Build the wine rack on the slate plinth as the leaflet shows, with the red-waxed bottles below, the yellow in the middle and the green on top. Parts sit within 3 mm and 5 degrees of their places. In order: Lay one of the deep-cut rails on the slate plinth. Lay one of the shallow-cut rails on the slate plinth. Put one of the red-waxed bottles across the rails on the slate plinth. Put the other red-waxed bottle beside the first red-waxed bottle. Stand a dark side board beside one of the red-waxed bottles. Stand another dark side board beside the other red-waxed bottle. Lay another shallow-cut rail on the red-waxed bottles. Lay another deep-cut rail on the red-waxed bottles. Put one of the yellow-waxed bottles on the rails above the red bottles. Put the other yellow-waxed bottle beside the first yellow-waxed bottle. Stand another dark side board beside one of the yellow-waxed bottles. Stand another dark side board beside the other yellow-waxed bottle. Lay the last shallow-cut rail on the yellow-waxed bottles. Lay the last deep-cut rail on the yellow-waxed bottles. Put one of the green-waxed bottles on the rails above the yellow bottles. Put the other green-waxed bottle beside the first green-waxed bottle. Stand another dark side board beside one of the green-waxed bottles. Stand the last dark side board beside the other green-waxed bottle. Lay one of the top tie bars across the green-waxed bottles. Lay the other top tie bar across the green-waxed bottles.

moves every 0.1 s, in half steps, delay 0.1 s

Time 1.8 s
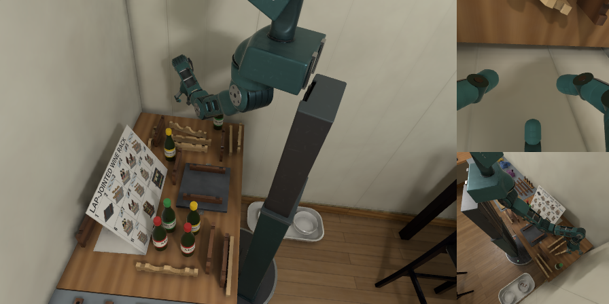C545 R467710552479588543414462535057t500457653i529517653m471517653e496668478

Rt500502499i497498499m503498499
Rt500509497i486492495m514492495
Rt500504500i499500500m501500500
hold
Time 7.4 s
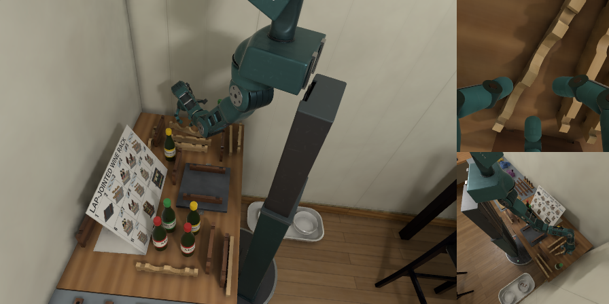C545 R470738537500600500467500405046t500468653i527516653m473516653e500680465

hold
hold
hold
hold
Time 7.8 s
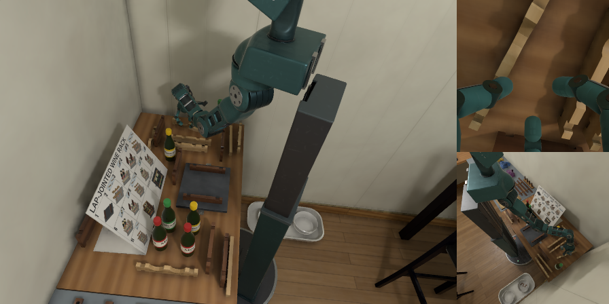C545 R470738537500600500467500405046t500468653i527516653m473516653e501680465

hold
hold
R504498513506500496500t500498500i502501500m498501500
R508496529514500494500
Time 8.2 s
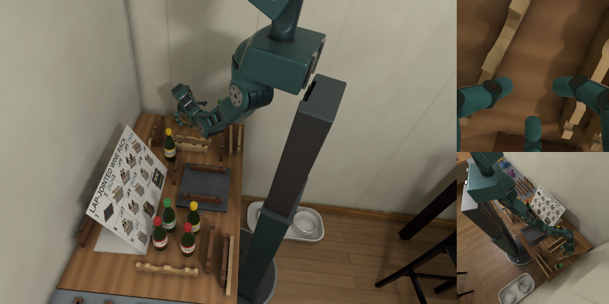C545 R470738537501600502467502405047t500468653i527516653m473516653e500679465

R511494541521500493500
R513496545524500492500
R514502538521500493500
R511508528516500495500
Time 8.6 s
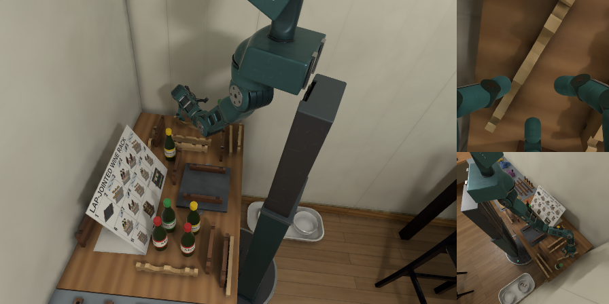C545 R473737547506598517468518407050t500466653i529517653m471517653e500679466

R505508516511500496500
hold
hold
hold
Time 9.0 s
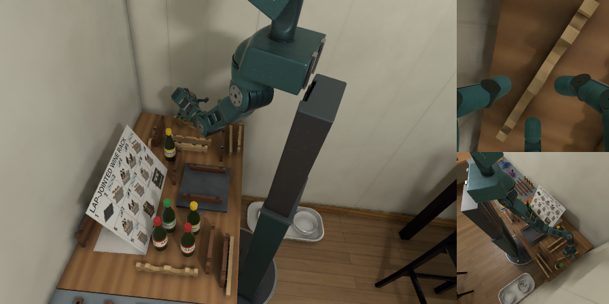C545 R473738549508597521468523408050t500466653i529517653m471517653e500679466

R501518498t500505500i495497500m505497500
R503536499
R502546501t500505500i495497500m505497500
R501544503t500505500i495497500m505497500
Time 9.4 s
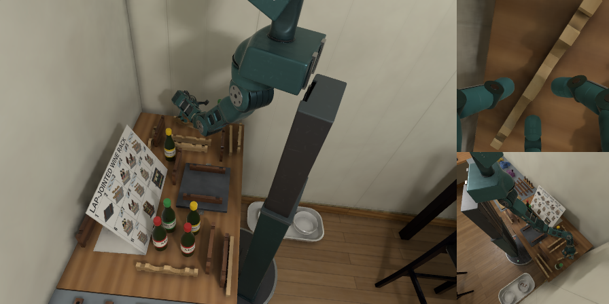C545 R474745549508597521468523408040t500471653i524514653m476514653e499678467

R500536500499500502500t500505500i495497500m505497500
R501526498t500505500i495497500m505497500
R500512500t500505500i495497500m505497500
R500504500t500505500i495497500m505497500
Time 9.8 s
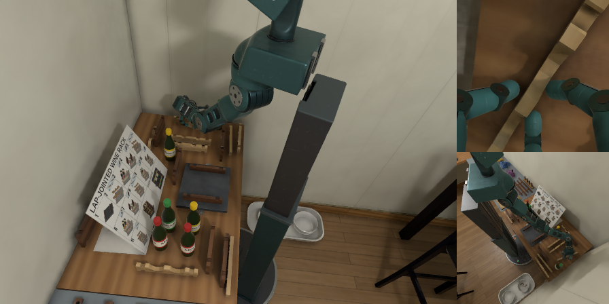C545 R474750549507598521468522408028t500477653i519511653m481511653e499677468

Rt500505500i495497500m505497500
Rt500505500i495497500m505497500
Rt500501500i494497500m506497500
Rt500500499i494496499m506496499
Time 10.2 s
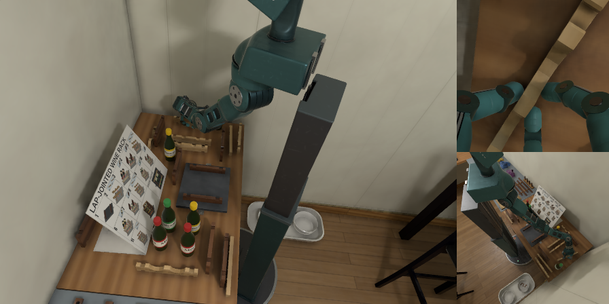C545 R474750549507598521468522408020t500480653i515509654m485509654e499677468

Rt500500499i493496499m507496499
Ri493496499m507496499
hold
Rm502499499
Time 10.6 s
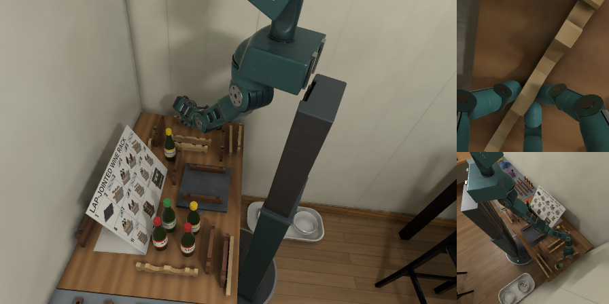C545 R474750549507598521468522408013t500477653i509505654m491505654e499677468

Rt500515494i484491489m516491489
Rt500528485i470483474m530483474
Rt500536477i463478460m537478461
Ri465480463m535480463
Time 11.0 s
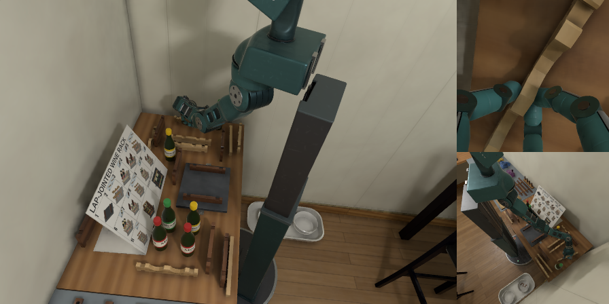C545 R474750549507598521468522408006t500479652i505503651m495503651e499677468

Rm535480464
Ri465480464
R500498500
R500488500
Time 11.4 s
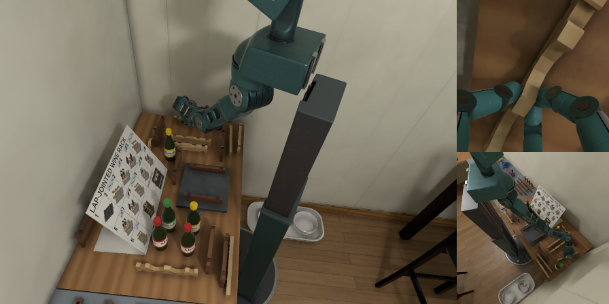C545 R474750549507598521468522408006t500479652i505503651m495503651e499677468

R500476500
R498456499502502501500
R495438497500504504500
R484428496499516520500
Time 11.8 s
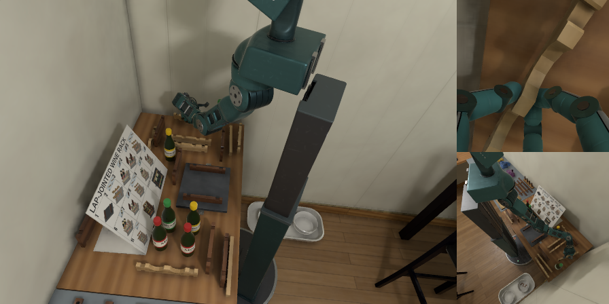C545 R473742549506598521466522408006t500479652i505503651m495503651e500679466

R473428495500528536500
R467440495500536545500
R465450494499538547500
R462456495499538547500
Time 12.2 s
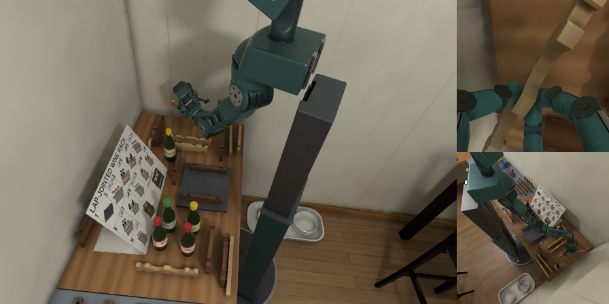C545 R466729547482596523441508419006t500479652i505503651m495503651e502680465

R462460492499538547500
R462464492499538547500
R460466491499536547500
R460468491499536547500
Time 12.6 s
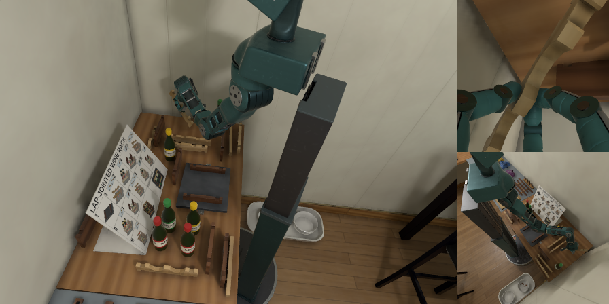C545 R456720546456584532422481441006t500479652i505503651m495503651e503682463

R460470491499536547500
R458472490501536547500
R456474489501536547500
R455478491501538547500
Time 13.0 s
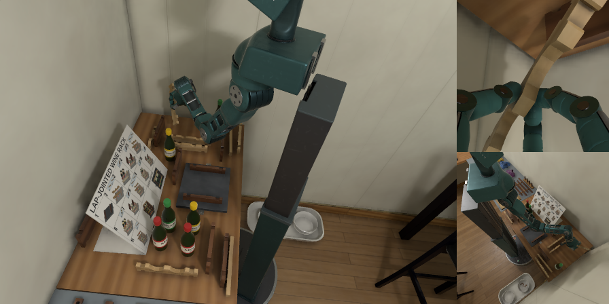C545 R448714544441568544419457460006t500479652i505503651m495503651e504684459

R455482491501536547500
R456488489503534544500
R460494491504532540500
R468498493504526533500
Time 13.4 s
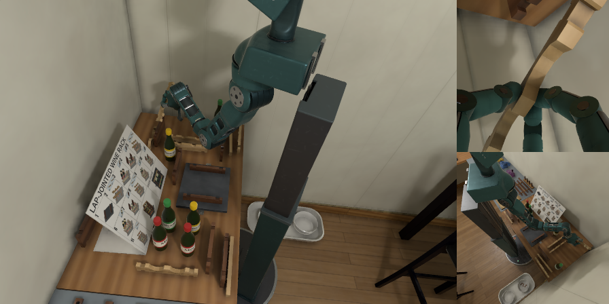C545 R438711543436547561429433478006t500479652i505503651m495503651e503686454

R476498495504518524500
R488500496
R496500498500502504500
hold
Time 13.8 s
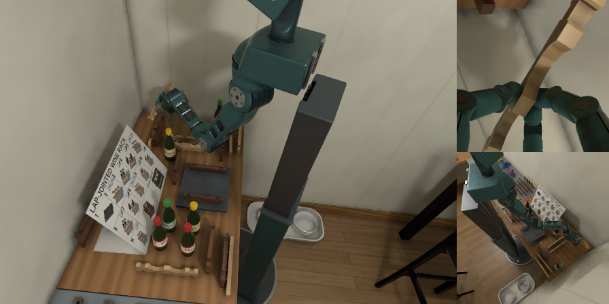C545 R435711542437539567435426483006t500479652i505503651m495503651e503687452

hold
hold
B499500500
hold
hold
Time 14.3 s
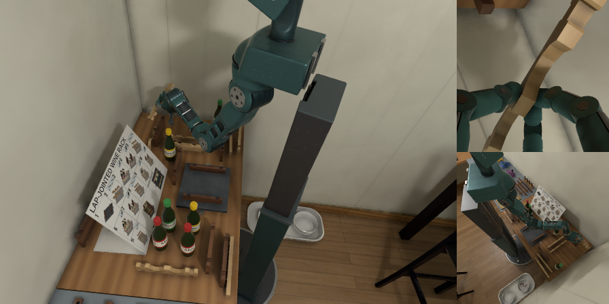C545 R435711542437539567436425483006t500479652i505503651m495503651e503687452

hold
hold
hold
hold
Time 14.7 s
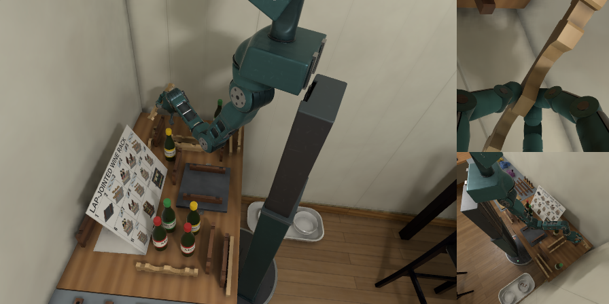C545 R436711542437539567436425483006t500479652i505503651m495503651e503687452

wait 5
Ri466480463m534480464
hold
Ri467481464m533481464
hold
Ri468481464m532481464
Ri468482464
Ri469482464m531482464
Rm531482465
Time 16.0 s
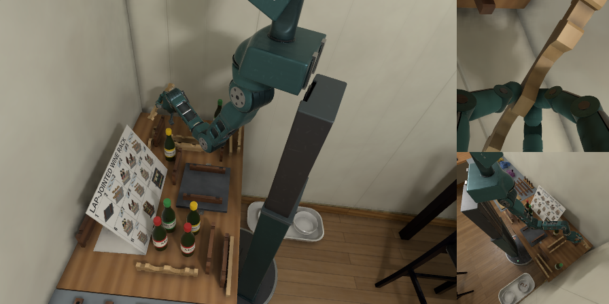C545 R436711542437539567436425483006t500479652i505503650m495503650e503687452

Ri470483465m530483465
R504494496498504504500i469482467m531482467
R513486491495512511500
R524476483490522520500m532482468
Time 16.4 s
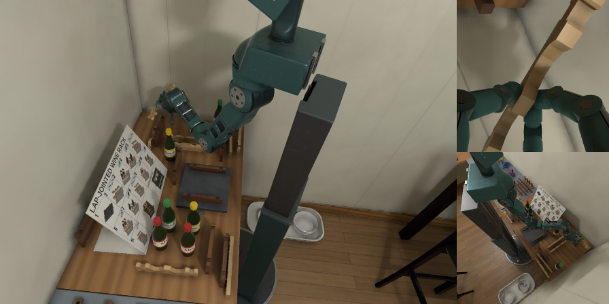C545 R437709541438538568438423486006t500479652i505503649m495503649e504687451

R534466477488530528500i468481468
R540460469486534533500m532481468
R544456466484538537500i467481468m533481468
R547456461483540538500
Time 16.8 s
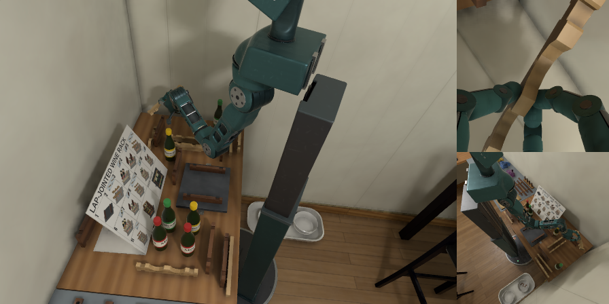C545 R445701536448533579456411508005t500479652i505503649m495503649e508690446

R550458458485540539500i467481467
R553462453487540540500
R553464448487540540500m534481467
R553466448487538538500i466481467
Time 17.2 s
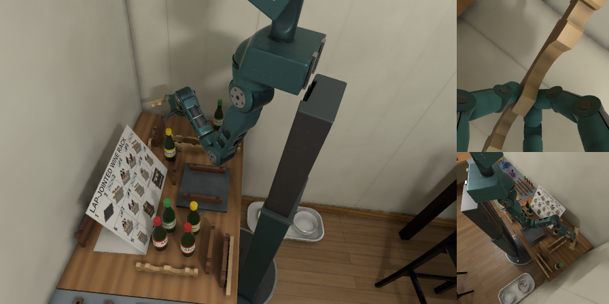C545 R458692525466529589493404528005t500479652i505503649m495503649e514693439

R551468452491536536500
R541474458492530530500
R531480469493524523500
R520488483497514514500i466480466
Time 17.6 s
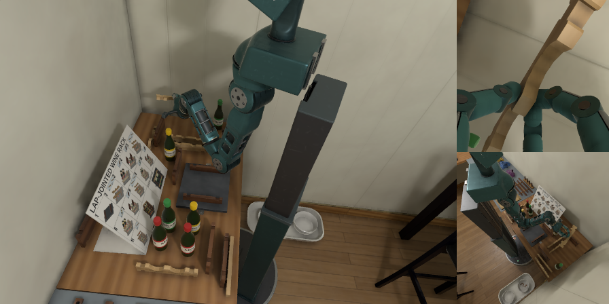C545 R466687517477529593516407533005t500479652i505503650m495503650e519695433

R508496493499506506500
hold
hold
hold
B500500504
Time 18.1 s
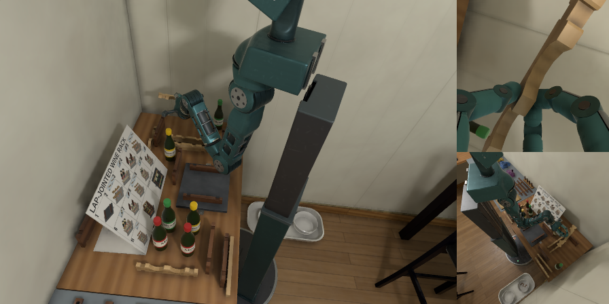C545 R467687517479529593519408533005t500479652i505503650m495503650e519695432

B500500508
B500500509
hold
hold
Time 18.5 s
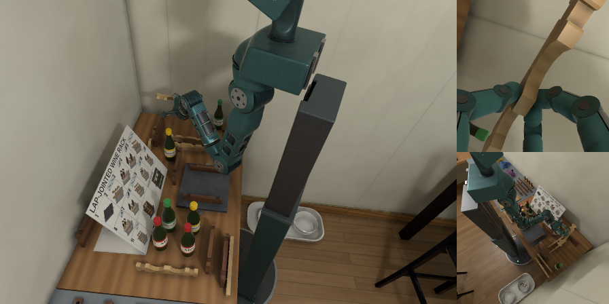C545 R465687515477529593519408533005t500479652i505503650m495503650e519695432

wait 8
Ri467481466m533481466
hold
Ri468482466m532482466
hold
Ri469482466m531482466
Ri470482466
Rm530483466
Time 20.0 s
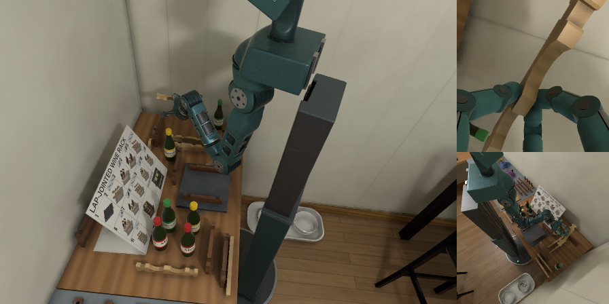C545 R465687515477529593519408533005t500479652i505503649m495503649e519695432

Ri471483467m529483467
Ri470483467m530483467 B501500502
Ri469482468m531482468 B506500512
B515500530
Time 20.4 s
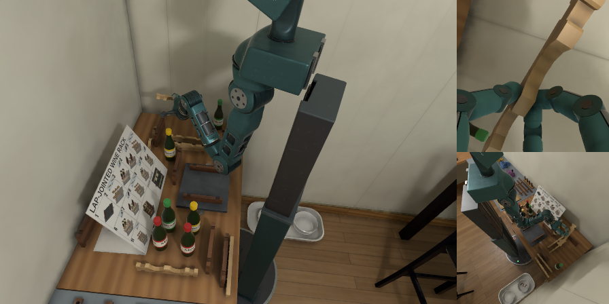C545 R464687514476529593519408533006t500479652i505503649m495503648e518695432

R496502500i468482468m532482468 B524501547
Ri468481468m532481468 B528501556
R489502499m533481468 B527501553
R496500498i467481468 B521501541
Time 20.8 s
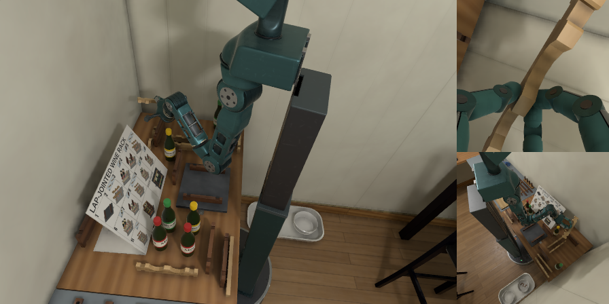C545 R436687504462529588512408536005t500479652i505503649m495503649e506695431

B512500523
R512496499i467481467 B502500506
Rm534481467 B496500498
Ri466481467 B492500497
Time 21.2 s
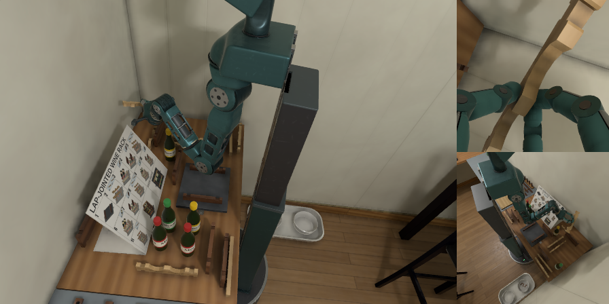C545 R434687502460529587512407536005t500479652i505503649m495503649e503695430

B491500498
B492500499
Ri466480466 B494500500
B496500500
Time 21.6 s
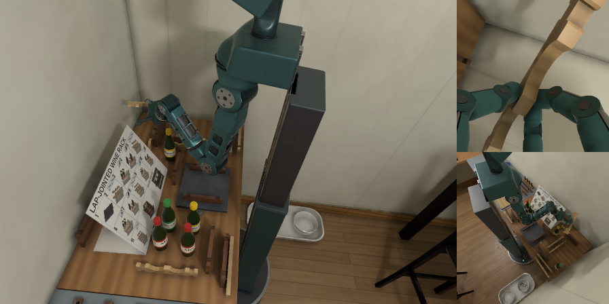C545 R437687501460529587512408536005t500479652i505503650m495503650e506695430

hold
hold
R499500502
hold
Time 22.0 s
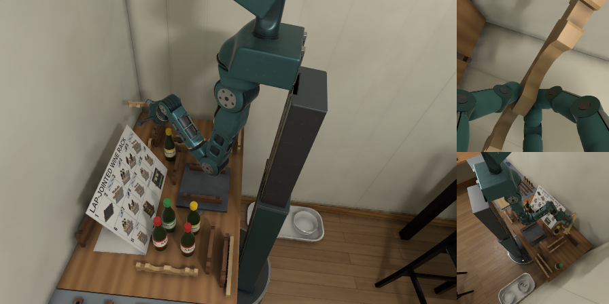C545 R438687501460529587512408536005t500479652i505503650m495503650e507695430

hold
hold
hold
hold
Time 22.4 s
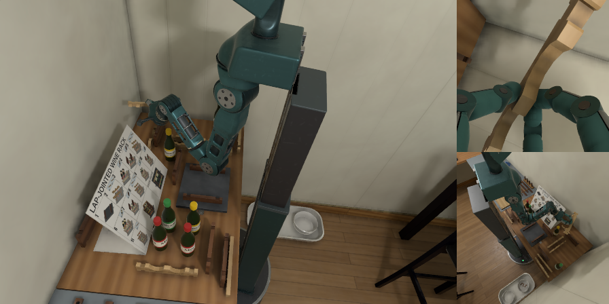C545 R438687501460529587512408536005t500479652i505503650m495503650e507695430

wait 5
Ri467481466m533481466
hold
Ri468482466m532482466
hold
Ri469482466m531482466
Ri470482466
Rm530483466
